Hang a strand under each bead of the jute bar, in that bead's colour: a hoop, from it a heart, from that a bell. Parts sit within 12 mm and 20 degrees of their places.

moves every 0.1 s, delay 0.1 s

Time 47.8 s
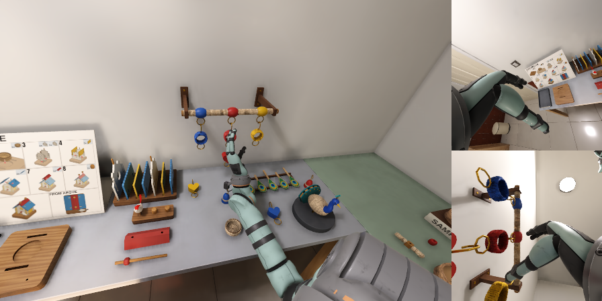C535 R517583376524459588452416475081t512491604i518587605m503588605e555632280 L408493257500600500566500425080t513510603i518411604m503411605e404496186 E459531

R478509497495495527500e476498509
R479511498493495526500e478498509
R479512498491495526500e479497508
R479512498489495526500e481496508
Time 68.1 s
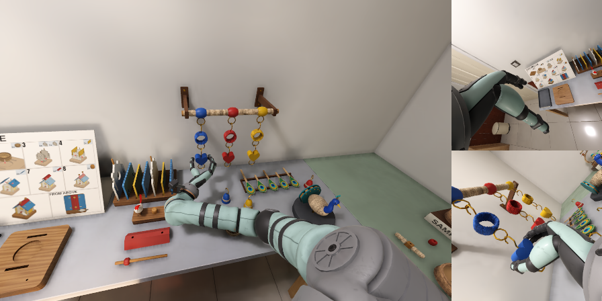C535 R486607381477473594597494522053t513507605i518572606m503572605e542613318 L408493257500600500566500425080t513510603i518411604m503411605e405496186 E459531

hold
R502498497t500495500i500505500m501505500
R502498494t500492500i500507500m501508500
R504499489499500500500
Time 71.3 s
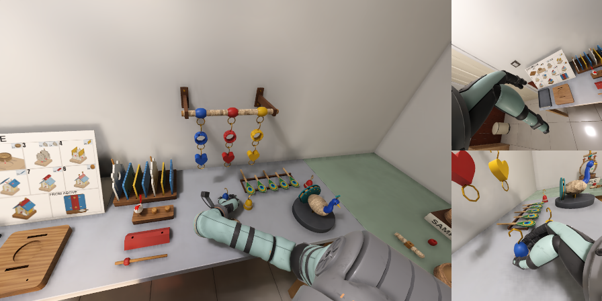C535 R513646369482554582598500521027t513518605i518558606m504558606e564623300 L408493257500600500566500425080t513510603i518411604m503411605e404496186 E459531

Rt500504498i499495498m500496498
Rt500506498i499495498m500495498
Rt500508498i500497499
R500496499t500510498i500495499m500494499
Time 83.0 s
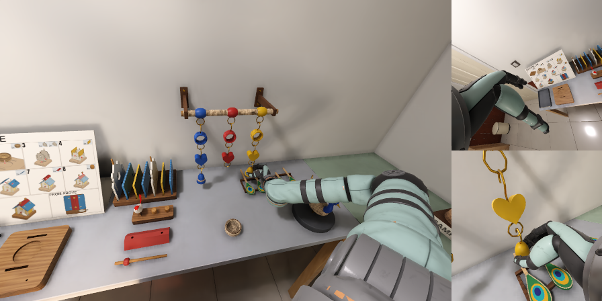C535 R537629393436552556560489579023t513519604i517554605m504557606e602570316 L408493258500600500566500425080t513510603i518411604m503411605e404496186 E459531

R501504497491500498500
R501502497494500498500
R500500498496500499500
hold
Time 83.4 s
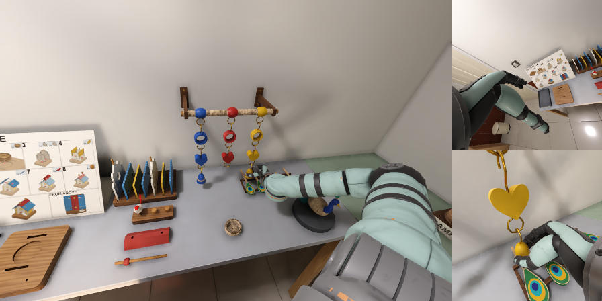C535 R537632393437561549560497580023t513519604i517554605m504557606e601566318 L408493257500600500566500425080t513510603i518411604m503411605e404496186 E459531

R500498498
hold
hold
R500499499t500505499i500497499m500497499
R500500499t500499500i500499500m500499500
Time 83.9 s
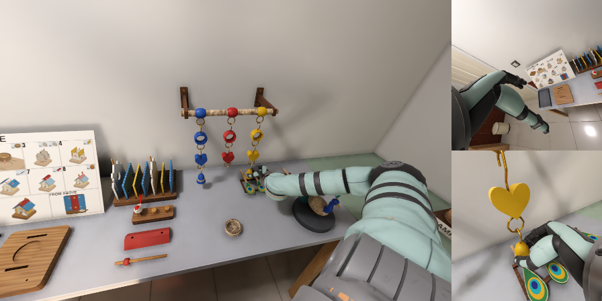C535 R537632393437562548560499580023t513519604i517554605m504557606e601566319 L408493257500600500566500425080t513510603i518411604m503411605e404496186 E459531

Ri500501500m500501500
Rt500499500i500502500m500502500
Rt500499500i500503500m500503500
Rt500498500i500503500m500503500
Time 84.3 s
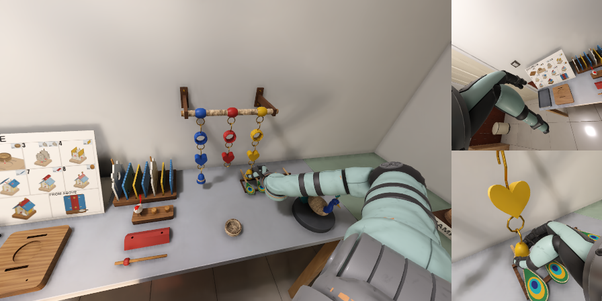C535 R537633393437562548560499580027t513517604i517555605m504558606e600566319 L408493257500600500566500425080t513510603i518411604m503411605e404496186 E459531

Rt500492500i500511500m500509499
Rt500491500i500512500m500510499
Rt500494500
Rt500501500i500501500m500501500
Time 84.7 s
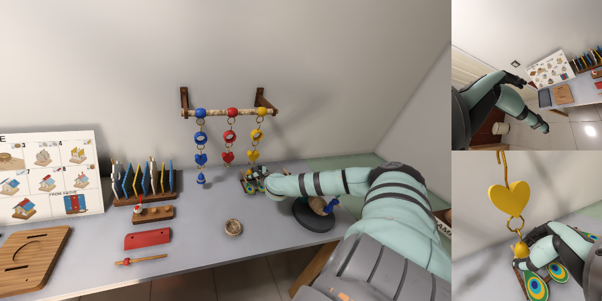C535 R537633393437562548560499580041t513512604i517564605m504566605e600566319 L408493257500600500566500425080t513510603i518411604m503411605e404496186 E459531

R502498497t500497500i500504500m500503500
R505498494t500492500i500509500m500508500
R511498489500499500500t500485500i500515500m500514500
R517497484500497500500t500488500
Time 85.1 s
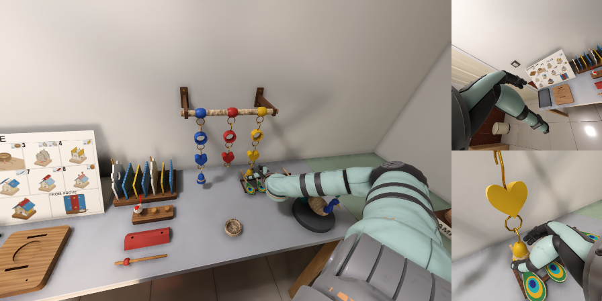C535 R538633392437562548560499580050t513508604i518571605m504571605e601565318 L408493257500600500566500425080t513510603i518411604m503411605e404496186 E459531

R522495478501493500500
R523493472501488499500
R521488472501482499500
R517484475501477498500
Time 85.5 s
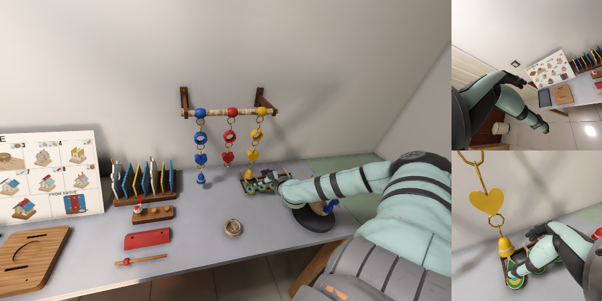C535 R547631383433562541551498586074t513496604i518582605m504582605e605553314 L408493257500600500566500425080t513510603i518411604m503411605e404496186 E459531

R510480483500474498500e459445520
R504475492499473499500
R501469504500473499500
R500467512500473499500
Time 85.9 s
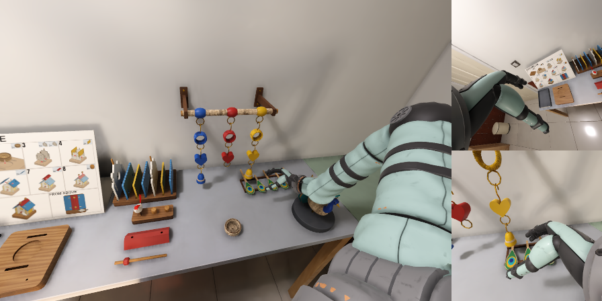C535 R552623375424564514515497599074t513496604i518582605m504582605e590531321 L408493258500600500566500425080t513510603i518411604m503411605e404496186 E459531

R501469512500476499500e485491505
R501474510500480499500
R500481506500485499500
R500487502500491499500
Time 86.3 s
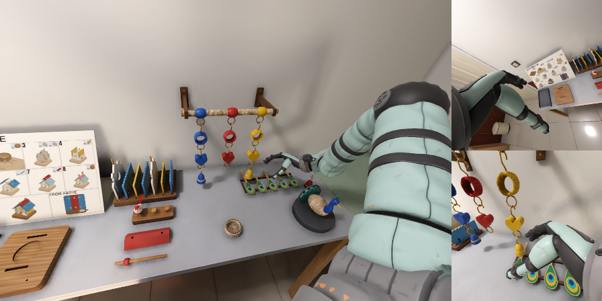C535 R552611380425565486479497598074t513496604i518582605m504582605e583526323 L408493257500600500566500425080t513510603i518411604m503411605e404496186 E459531

R499493500501496500500
hold
hold
R501497498500500500500
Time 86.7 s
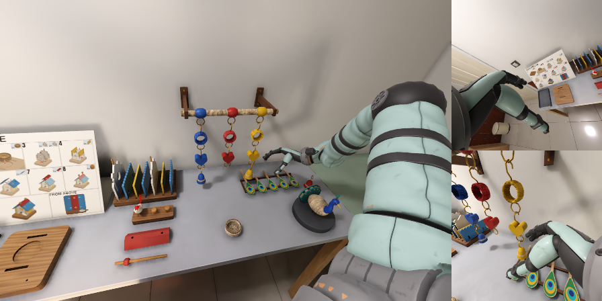C535 R552609380427566480471497596074t513496604i518582605m504582605e583526323 L408493257500600500566500425080t513510603i518411604m503411605e404496186 E459531

hold
hold
hold
B499494500
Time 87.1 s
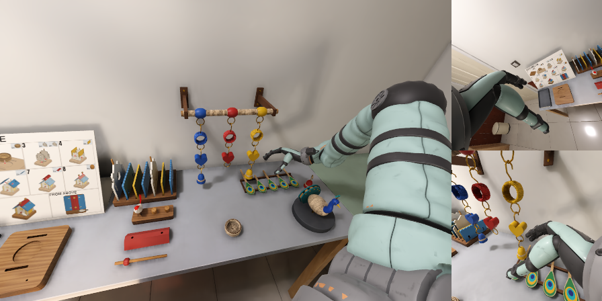C535 R552608380427566480471497596074t513496604i518582605m504582605e582526323 L408493257500600500566500425080t513510603i518411604m503411605e404496186 E459531

B497483500
B494471500
R506502502 B491460500
B489451499
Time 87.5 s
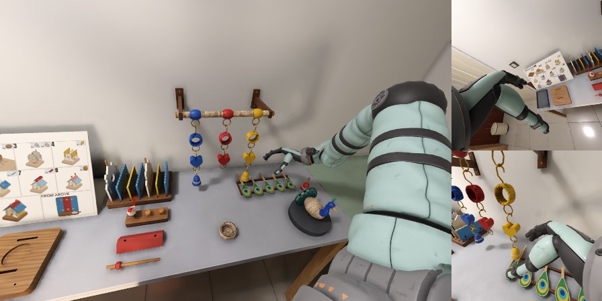C535 R553607381428566480471496596074t513496604i518582605m504582605e585526324 L408494257501600500566500425080t513510603i518411604m503411605e407496187 E459531

B488444499
B487440500
B487440500
B488442499
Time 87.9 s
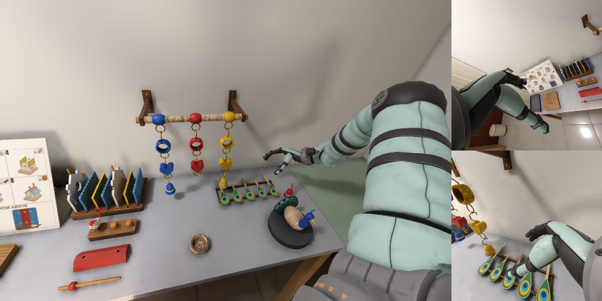C535 R552609380427566480471497596074t513496604i518582605m504582605e579526321 L408493257500600500566500425080t513510603i518411604m503411605e400496184 E459531

B489446499
B490453500
B492462500
B495474500
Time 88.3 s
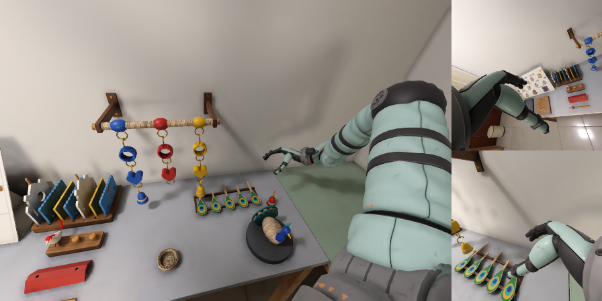C536 R552609380427565480471497596074t513496604i518582605m504582605e579526321 L407493257500600500566500425080t513510603i518411604m503411605e401497184 E459531

B497486500
hold
hold
hold
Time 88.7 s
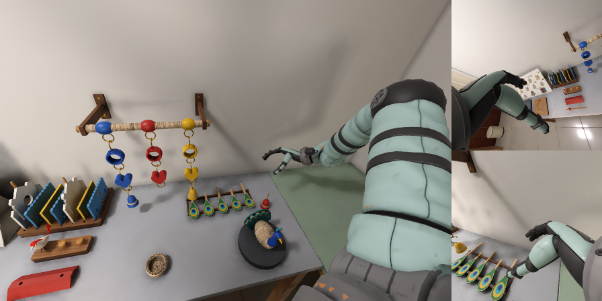C536 R551609380427566480471497596074t513496604i518582605m504582605e580525322 L407493257500600500566500425080t513510603i518411604m503411605e402497184 E459531

hold
hold
hold
hold
